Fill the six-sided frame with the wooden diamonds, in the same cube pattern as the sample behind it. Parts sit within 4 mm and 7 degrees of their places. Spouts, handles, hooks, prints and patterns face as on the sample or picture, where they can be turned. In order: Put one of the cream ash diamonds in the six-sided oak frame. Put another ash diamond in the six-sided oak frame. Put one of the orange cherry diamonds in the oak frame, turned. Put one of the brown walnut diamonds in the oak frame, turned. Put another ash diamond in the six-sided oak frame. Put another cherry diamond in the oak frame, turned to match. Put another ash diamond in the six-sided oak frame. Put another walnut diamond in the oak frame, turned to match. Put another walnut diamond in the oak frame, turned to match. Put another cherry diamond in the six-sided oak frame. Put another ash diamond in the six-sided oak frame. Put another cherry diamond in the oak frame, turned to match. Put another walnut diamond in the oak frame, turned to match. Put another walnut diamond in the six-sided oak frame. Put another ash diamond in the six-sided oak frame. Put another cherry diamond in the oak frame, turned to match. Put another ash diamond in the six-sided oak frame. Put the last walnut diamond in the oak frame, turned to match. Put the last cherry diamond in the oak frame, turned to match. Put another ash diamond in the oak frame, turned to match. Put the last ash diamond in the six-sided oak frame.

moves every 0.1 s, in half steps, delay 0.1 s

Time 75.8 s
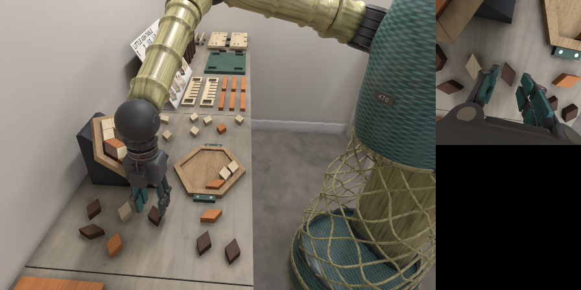C536 R460630374501600500599499483045e494524479

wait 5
R500510502
R500520502
R502528500
R502528500
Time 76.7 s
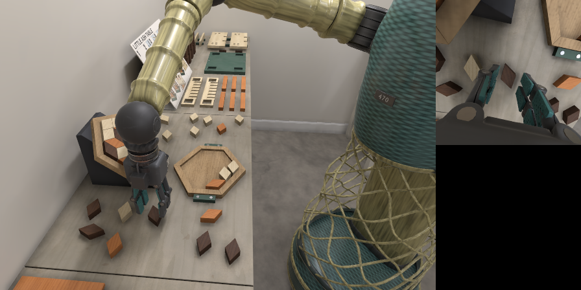C536 R460632374501600500598499483045e493525479

R500520500
R500510500
R500504500
hold
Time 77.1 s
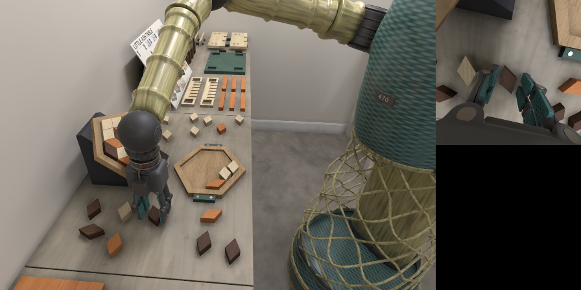C536 R460637374501600500598499483045e493528478

R500500500500500500484
hold
hold
hold
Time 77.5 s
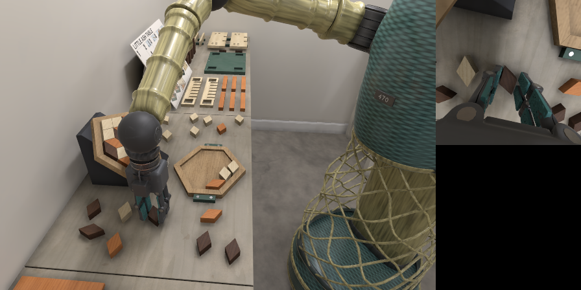C536 R460637374501600500598499483030e493528478

hold
hold
R502482501500500500490
R510464506500496500490
R526446523500484500490
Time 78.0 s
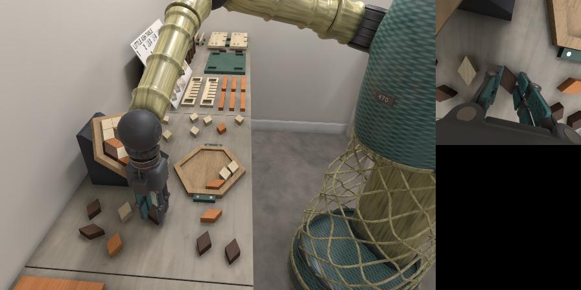C536 R460635374501600500599499483030e493527478

R544440541500474500500
R561452558500468500500
R571474568500466500500
R574492571500466498500
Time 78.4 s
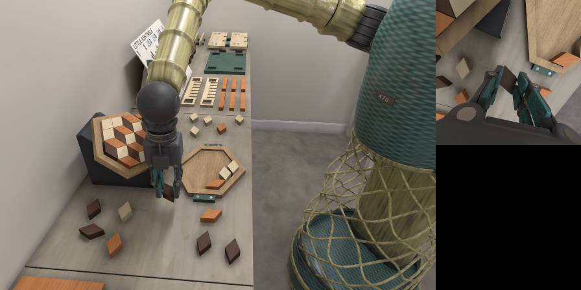C536 R473624386499600500600501506030e495517494

R577498572501468498500
R577502572501468498500
R574504569501468498500
R563514559501472498500
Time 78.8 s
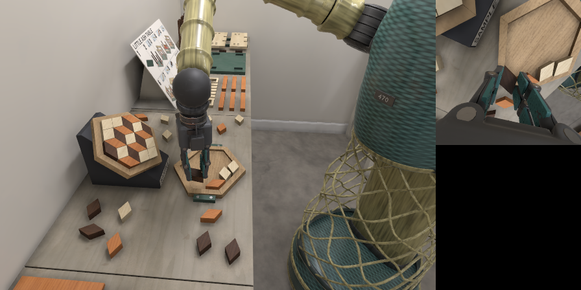C536 R487624400500600499596501527030e497514507

R550524546502476500500
R529526528502484500500
R515520513500490498500
R505512503
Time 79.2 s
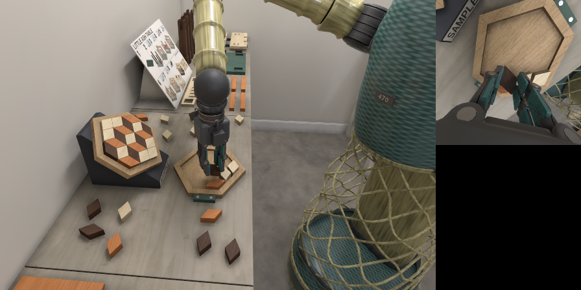C536 R496629409500600500591500542030e497515516

hold
hold
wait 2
R500508500
R504516499
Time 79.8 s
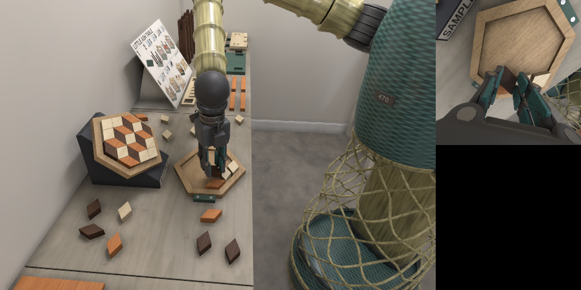C536 R496630409501600499590500543030e497516516

R510518498
R514514497
R513510495
R509504496500500500515
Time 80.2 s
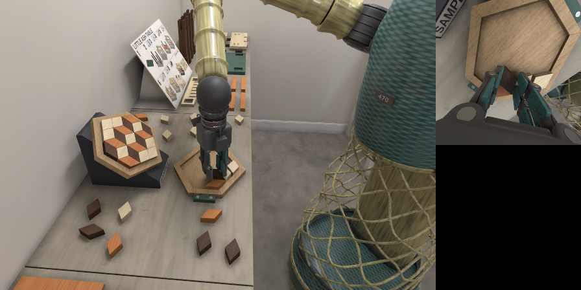C536 R498633409501600499590500543030e496517514

hold
R502500500
hold
hold
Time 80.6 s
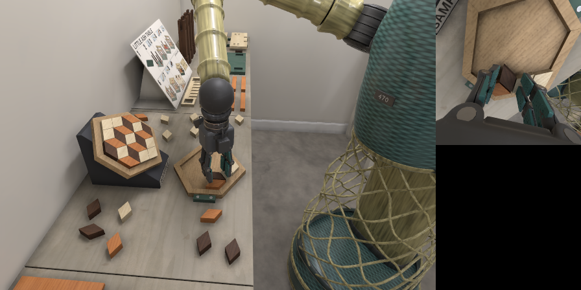C536 R499634408501600499590500543045e496517514

hold
R494484493
R482472486500498502500
R457468467
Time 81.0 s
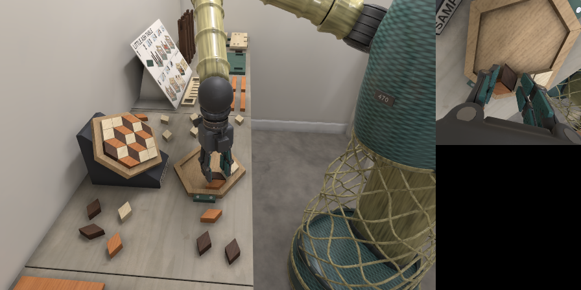C536 R497632407500600499590500543045e497517513

R435474450500498500500
R419486443502496500500
R415496442500496500500
R413500442500496500500
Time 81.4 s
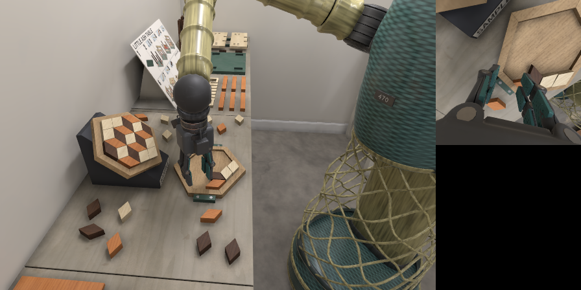C536 R481627395501600500589499545045e495518503

R409500445
R406500448499496502500
R407500452499496502500
R406500456
